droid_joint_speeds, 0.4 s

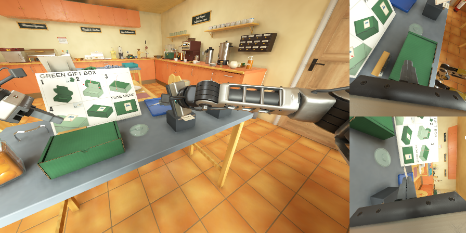R joints 98 45 -92 110 -134 39 -33, 577 -67 997, 78 50 -38, 32 20 93, 0. L joints 94 60 -78 75 -62 76 -46, 554 295 973, 32 -59 -74, -88 -47 0, 0. Torso joints 282. Base. Head -12 29. Camera 129 -19 1181, 85 -19 -49, -21 -98 0

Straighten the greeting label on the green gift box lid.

[-0.02, -0.66, 0.07, -0.11, -0.29, 0.42, 0.43, 1.00, 0.01, -0.01, 0.00, -0.01, 0.00, 0.02, 0.01, 1.00, -0.008, 0.000, 0.000, 0.000, 0.00, 0.00]
